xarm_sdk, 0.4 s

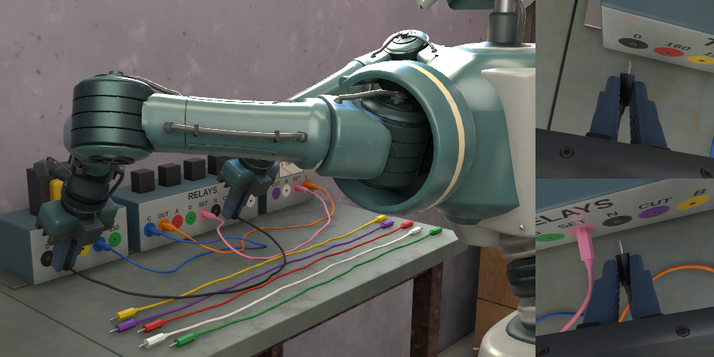R 574 -18 835, 50 1 -87, 0 -100 -1, 12. L 572 353 834, 50 1 -86, 1 -100 0, 11. Base. Camera -443 943 1253, 67 -70 -24, -72 -69 0
right.set_servo_cartesian([574.0, -18.4, 835.2, -179.2, -29.9, -0.1])
right.set_gripper_position(89)
left.set_servo_cartesian([571.9, 353.1, 834.0, -179.9, -30.3, 0.8])
left.set_gripper_position(86)
base.move(0.0, 0.0, 0.0)

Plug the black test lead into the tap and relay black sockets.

right.set_servo_cartesian([587.0, -20.2, 836.3, -179.2, -29.9, -0.2])
right.set_gripper_position(0)
left.set_servo_cartesian([583.9, 354.0, 835.5, -179.9, -30.3, 0.8])
left.set_gripper_position(1)
base.move(0.1, 0.0, 0.0)
